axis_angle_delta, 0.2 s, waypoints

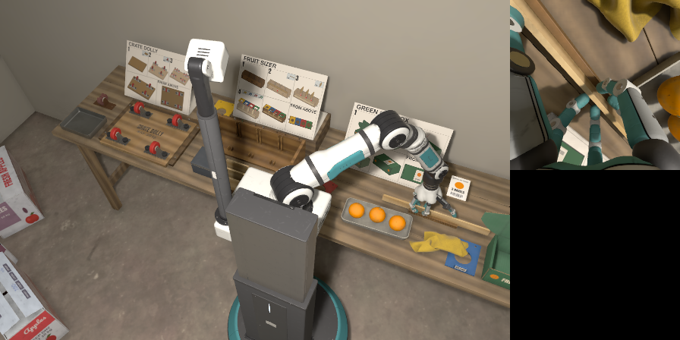R 466 -425 39, -6 -5 -100, 1 100 -6, 103, tips 0 -118 127, 17 -6 147, 18 24 148, -17 24 148, -17 -6 147. Base. Camera -729 -339 1653, 54 32 -78, 44 -90 -7

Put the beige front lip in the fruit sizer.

position: 0.0 0.0 0.0; rotation: 0.47 0.61 0.64 0.1; gripper: 9.0; thumb: 0.0 0.0 0.0; index: -1.1 0.4 -0.2; middle: -0.6 -0.9 0.1; ring: 0.6 -0.9 0.1; little: 1.1 0.4 -0.2
base: 0.0 0.0 0.1
